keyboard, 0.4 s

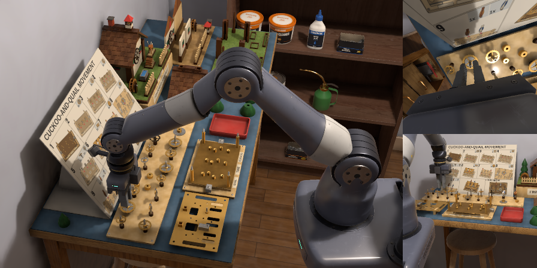R -194 1099 1007, 1 100 0, 21 0 98, 17. Camera 1160, 0 65 76, 100 0 0

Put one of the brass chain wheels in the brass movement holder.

> d1 f9
